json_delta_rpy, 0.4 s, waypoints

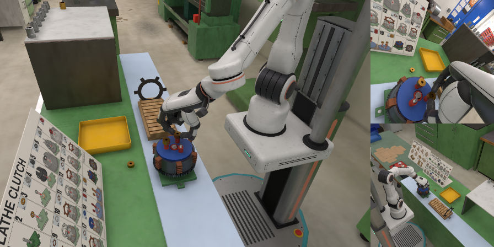R 445 60 959, -4 -6 -100, 70 -71 1, 9, tips 24 44 154, 25 85 156, 9 64 89, -15 61 79, -31 59 72. Base. Camera 642 705 1498, -26 -77 -59, -95 30 4

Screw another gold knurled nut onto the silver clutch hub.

{"arm": {"position": {"x": 0.3, "y": 0.6, "z": -0.4}, "grip": 0.14, "thumb": {"thumb_x": -0.2, "thumb_y": -5.4, "thumb_z": 0.1}, "index": {"index_x": -1.1, "index_y": 8.2, "index_z": 0.2}, "middle": {"middle_x": 0.0, "middle_y": -1.0, "middle_z": 5.0}, "ring": {"ring_x": 0.1, "ring_y": -1.1, "ring_z": 2.1}, "little": {"little_x": 0.1, "little_y": -1.0, "little_z": 1.9}}, "base": {"forward": -0.1, "left": 0.2, "turn_left": 0.0}}
